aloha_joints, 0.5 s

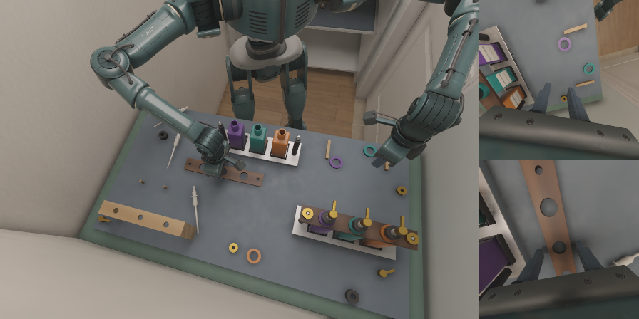R joints 97 51 -117 102 -90 67 -15, 451 -257 34, 0 1 -100, 91 -41 0, 62. L joints 110 27 -116 73 112 -81 76, 560 180 180, 0 1 -100, -60 80 0, 32. Torso joints 426. Base. Camera 756 -176 783, -40 -2 -91, 16 98 -9
[1.921, 0.475, -2.023, 1.273, 1.953, -1.406, 1.334, 0.29, 1.687, 0.889, -2.047, 1.784, -1.574, 1.176, -0.270, 0.57, 0.426, 0.000, 0.000, 0.000]

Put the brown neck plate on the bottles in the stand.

[1.921, 0.474, -2.023, 1.272, 1.953, -1.406, 1.333, 0.29, 1.660, 0.881, -2.053, 1.770, -1.592, 1.150, -0.266, 0.57, 0.426, 0.000, 0.000, 0.000]
